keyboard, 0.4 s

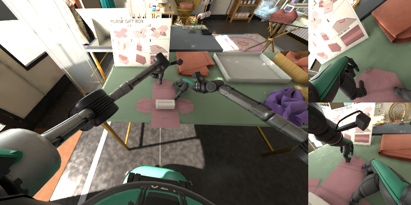R 113 452 428, -68 74 -3, -5 0 100, 67, tips 14 -9 123, 13 102 124, 6 44 74, -10 41 66, -21 39 60. L 23 464 535, 0 100 -4, 23 -4 -97, 17, tips 17 -24 106, 17 -69 108, 6 -44 74, -10 -40 66, -21 -39 59. Base. Camera 1269, -2 80 60, 100 2 0

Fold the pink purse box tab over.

R> s2 z5 thumb 1 -1 0 index 1 1 0 L> a1
